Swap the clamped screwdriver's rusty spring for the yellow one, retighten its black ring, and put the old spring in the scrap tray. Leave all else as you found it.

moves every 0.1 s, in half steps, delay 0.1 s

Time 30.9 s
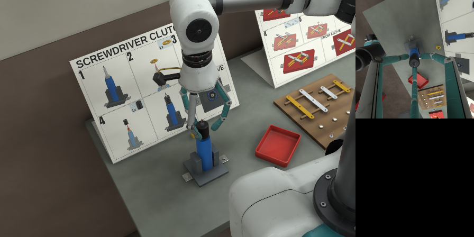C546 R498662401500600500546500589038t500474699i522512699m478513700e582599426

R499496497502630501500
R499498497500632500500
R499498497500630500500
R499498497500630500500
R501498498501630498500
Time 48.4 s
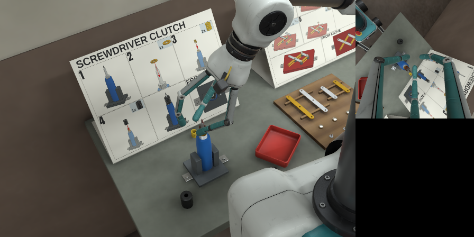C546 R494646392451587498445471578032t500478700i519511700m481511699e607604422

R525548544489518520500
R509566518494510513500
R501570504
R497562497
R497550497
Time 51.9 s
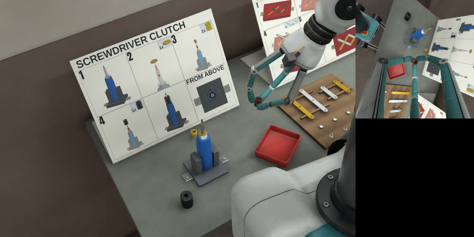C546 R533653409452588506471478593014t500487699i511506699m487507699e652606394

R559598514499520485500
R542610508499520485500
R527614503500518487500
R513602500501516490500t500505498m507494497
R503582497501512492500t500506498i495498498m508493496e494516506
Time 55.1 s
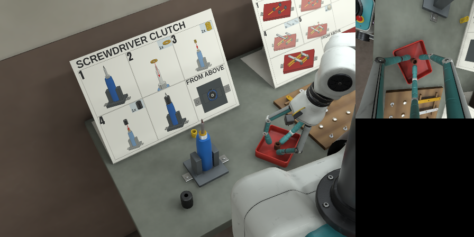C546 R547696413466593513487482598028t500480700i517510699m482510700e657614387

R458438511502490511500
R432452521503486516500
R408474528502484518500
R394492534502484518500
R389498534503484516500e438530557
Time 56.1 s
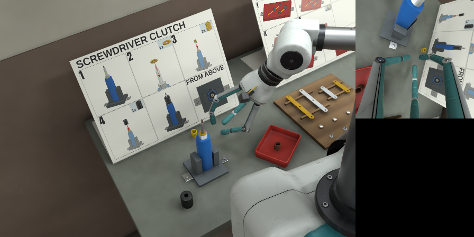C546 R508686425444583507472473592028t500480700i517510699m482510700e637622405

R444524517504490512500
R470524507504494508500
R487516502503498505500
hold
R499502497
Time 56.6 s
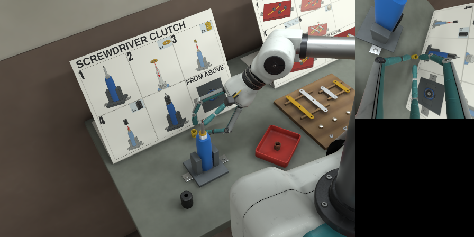C546 R497690429438578505469469590028t500480700i517510699m482510700e629628408

hold
hold
hold
R487504500
R476510502
R467524504
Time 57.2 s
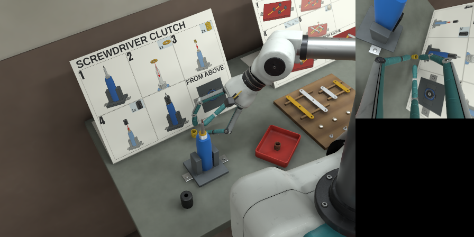C546 R497691429438578506469469590028t500480700i517510699m482510700e629629408

R467534504
R477534501
R490526499
R496514499
hold
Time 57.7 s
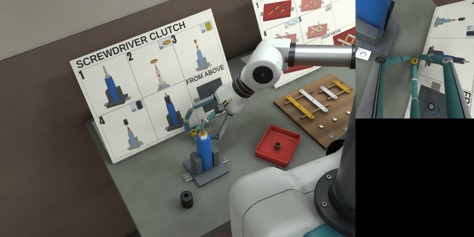C546 R491697430438578505469469590028t500480700i517510699m482510700e623633410

hold
Rt500502500i498499500m502498500
Rt500504500i496497500m504497500
Rt500504500m504497500
Rt500504500i496498500m504497500
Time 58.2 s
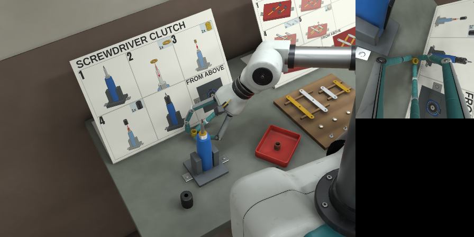C546 R491698430438578505469469590020t500484699i515508699m486509699e623633410

Rt500504500i496498500m504497500
Rt500499500i499500500m501499500
Rt500503499i495497498m506496498
Rt500506498i492495496m509494496
Rt500505498i494496497m507495497
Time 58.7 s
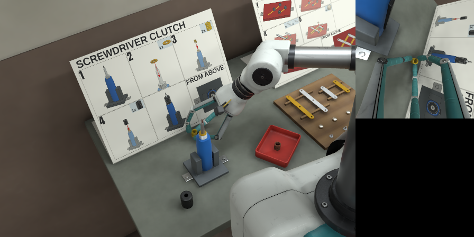C546 R491698430438578506469469590016t500485699i512507699m488508700e623633410

Rt500504499i497498499m504496498
hold
hold
R499484497m504495498
R499464497
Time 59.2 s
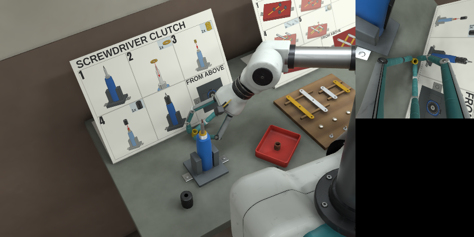C546 R491698430438578506469469590015t500486699i512506699m488508699e623633410

R499430497499504496500
R499404497496508492500
R496386494496512488500e485440527
R497382490494516485500
R497378484495520484500
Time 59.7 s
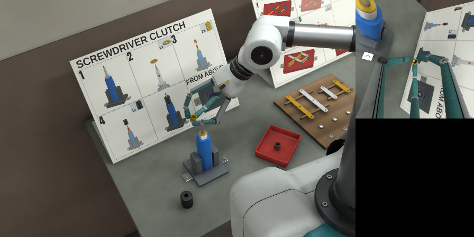C546 R491680430442581507473472592015t500486699i511506699m488507699e622626413

R499380477493522483500
R501384465493522483500
R506390451494524481500
R509402431494524481500i498499499m504494498
R512418415496526480500
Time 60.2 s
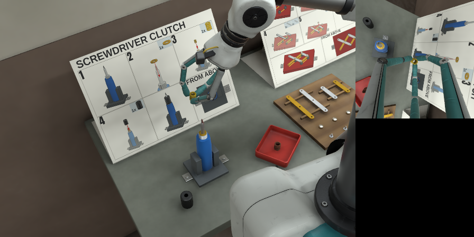C546 R493655423454588512486480597014t500486699i511506699m488507699e613611419

R514440401496524482500t500505498i498499500
R516460396498524482500t500506498m505494498e444444515
R513488412498520487500i497498499m506494497e454462510
R509510436499516489500t500505499i499499499m504495498
R505520466
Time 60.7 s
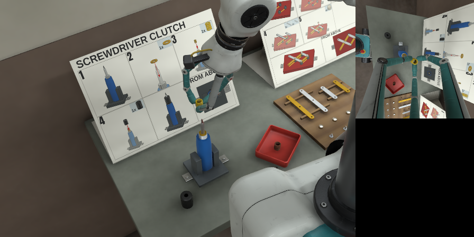C546 R497646403468593517502482598014t500486699i511506699m488507699e600597424

R501516484
Ri499499500
R499502497498500499500
hold
hold
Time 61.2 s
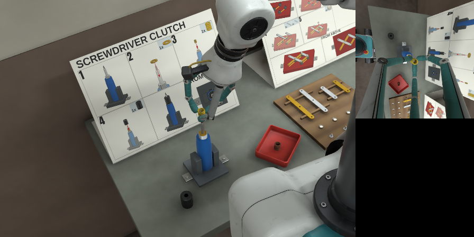C546 R498649400471594517504483598015t500486699i511506699m488507699e597597424

hold
R499510497
R499524497
R499538497
R499544497
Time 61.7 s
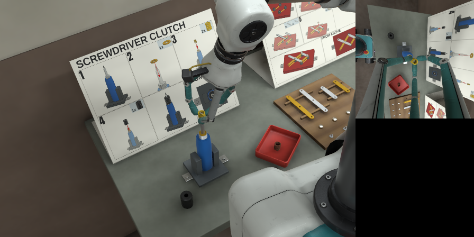C546 R498651401471594517504483599015t500486699i511506699m488507699e598598424

R499546497
R499544497t500504498i500499500
R499536497
R499524497t500503499m503497499
R499512497t500501500i499500500m501499500
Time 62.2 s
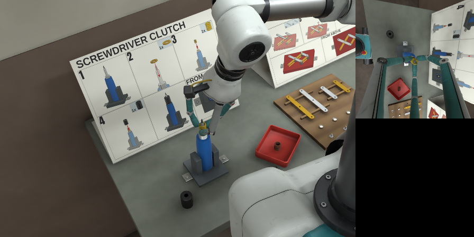C546 R498661401471594517504483599015t500486699i512506699m488507699e599604424

Rt500500501i500501500m499500500
Rt500499500i501501500m499500500
Rt500498500i502501500m498501500
Rt500498500i503502500m498501500
Rt500496500i505503500m496502500
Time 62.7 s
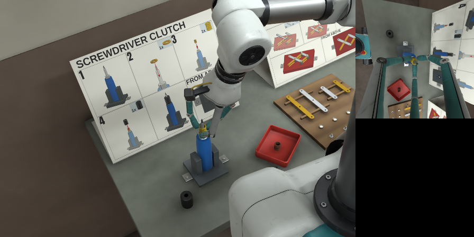C546 R498662401471594517504483599019t500483699i513507699m486508700e599605424

hold
Ri503502500
Rt500499500m499501500
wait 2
R499480497
R497460497t500497500i503502500m497502500
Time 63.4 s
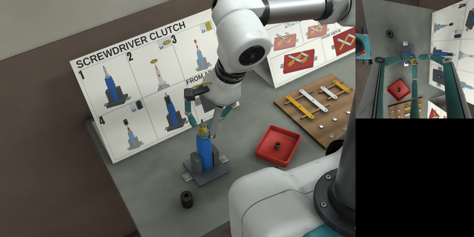C546 R498662401471594517504483599029t500479699i518510699m482510700e599605424

R497434495501492496500t500493500i506504500m494504500
R495422490503484492500
R487432475504474487500
R478456459505466485500m499500500
R471482444506460483500
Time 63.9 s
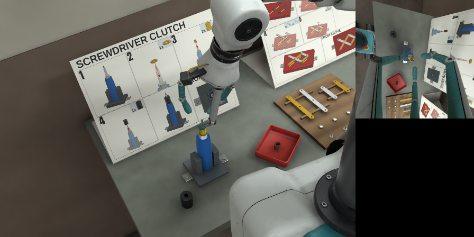C546 R497649398474595516492482598043t500473699i524514699m476514700e595598425

R466500438505458485500
R469514437503458484500
R471522442503458484500
R475528449501458484500
R477534456501458485500
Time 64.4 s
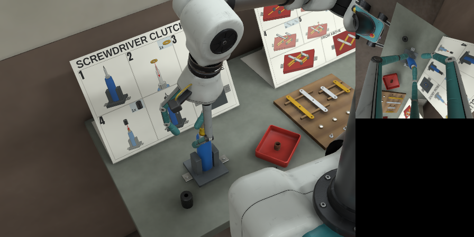C546 R490651385481598511459482589043t500472699i524514699m476514700e577594425

R481542462501458485500
R482548465500458487500
R485552470500458487500
R486556474498458487500
R487560481498458489500
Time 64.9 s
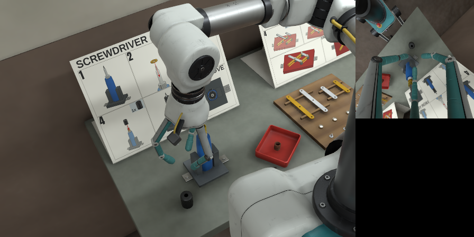C546 R487661377489599507430488570043t500472699i524514699m476514700e566599424

R489566484498458489500
R492570487498458489500
R493572489498458489500
R496566494497462491500
R497556497496470492500
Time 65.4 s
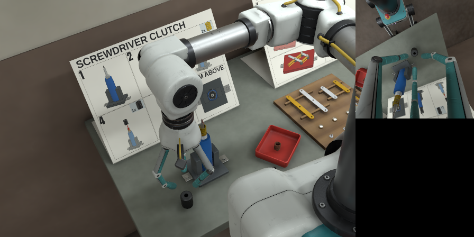C546 R486677374498600502410497544043t500472699i524514699m476514700e560607423

R497538497497480497500
R499524497
hold
hold
hold
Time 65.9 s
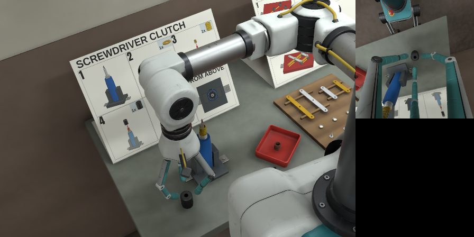C546 R485684374500600500406500533043t500472699i524514699m476514700e559612423

R499512497t500502500i498499500m502499500
R500526500501500498500t500503499i496497499m505497498
R500546500t500501500i499499500m501499500
R498554499
R499550497
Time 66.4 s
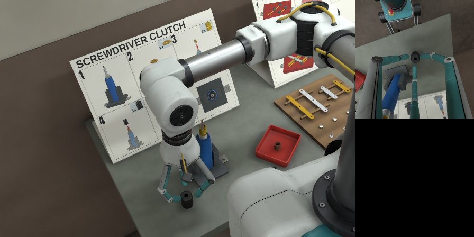C546 R486690374500600500406500533038t500474699i522512699m478512699e560614422

R499536497
R499518497
hold
hold
Rt500502500i498499500m503499500
Rt500504500i496498500m505498500
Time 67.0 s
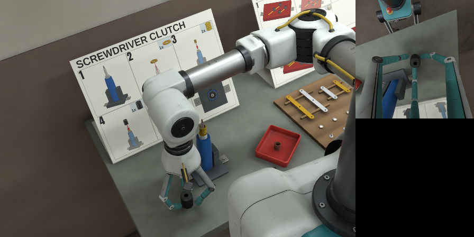C546 R486696374500600500406500533039t500474699i522513699m478513700e560618422

Rt500504500m505498500
Rt500504500i496498500m504497500
Rt500504500i496498500m504497500
Rt500504500m504497500
Rt500500501i499500500m501500499
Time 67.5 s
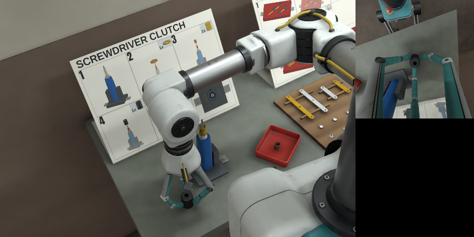C546 R486696374500600500406500533027t500480699i518510699m483509700e560618422

Rt500504498i494497498m507496497
Rt500509497i488493496m513493495
Rt500512496i484491494m517491494
hold
Ri484492494
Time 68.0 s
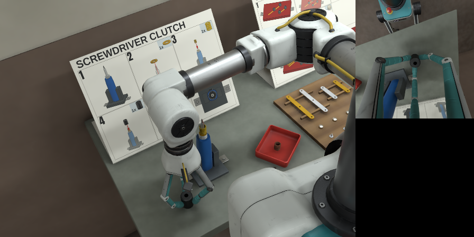C546 R486696374500600500406500533024t500482699i517509699m485509699e560618422

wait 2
R499480497
R499456497
R499420497500498500500
R499392497500496500500
R502374501500494500500
